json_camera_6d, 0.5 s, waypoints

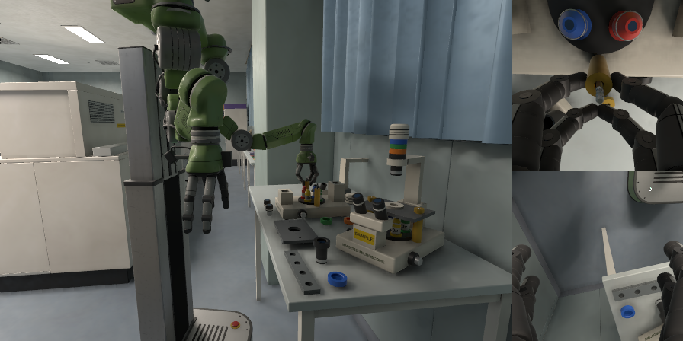R -101 93 577, 1 98 17, 14 -17 98, 126, tips 18 -74 147, 18 74 147, -18 74 147, -18 -74 147. L 239 56 1281, 2 99 15, -99 3 -10, 18, tips 19 17 147, 18 -16 146, -18 -5 146, -18 6 146. Base. Camera 1195, -2 -99 -17
{"right": {"position": [-0.101, 0.093, 0.577], "rotation": [-0.991, -0.009, 0.136, 0.136, -0.173, 0.976], "gripper": 0.126, "thumb": [0.018, -0.074, 0.147], "index": [0.018, 0.074, 0.147], "middle": [-0.018, 0.074, 0.147], "ring": [-0.018, -0.074, 0.147]}, "left": {"position": [0.239, 0.056, 1.281], "rotation": [0.101, 0.152, -0.983, -0.995, 0.034, -0.097], "gripper": 0.018, "thumb": [0.019, 0.017, 0.147], "index": [0.018, -0.016, 0.146], "middle": [-0.018, -0.005, 0.146], "ring": [-0.018, 0.006, 0.146]}, "base": [0.000, 0.000, 0.000]}

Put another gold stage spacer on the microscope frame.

{"right": {"position": [-0.101, 0.093, 0.577], "rotation": [-0.991, -0.009, 0.136, 0.136, -0.173, 0.976], "gripper": 0.126, "thumb": [0.018, -0.074, 0.147], "index": [0.018, 0.074, 0.147], "middle": [-0.018, 0.074, 0.147], "ring": [-0.018, -0.074, 0.147]}, "left": {"position": [0.239, 0.031, 1.278], "rotation": [0.088, 0.152, -0.984, -0.996, 0.031, -0.085], "gripper": 0.047, "thumb": [0.019, 0.033, 0.147], "index": [0.018, -0.034, 0.146], "middle": [-0.018, -0.029, 0.146], "ring": [-0.018, 0.029, 0.146]}, "base": [0.000, 0.000, 0.000]}
